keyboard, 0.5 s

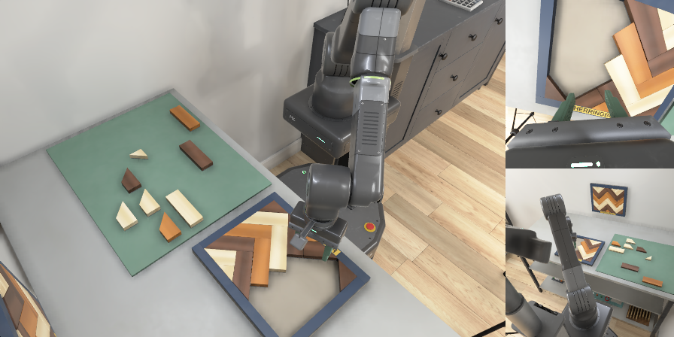R 136 780 458, 0 100 0, -87 0 50, 56. Base. Camera 855, 0 74 67, 100 0 0

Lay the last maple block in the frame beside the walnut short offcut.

> a133 f1 w65 e40
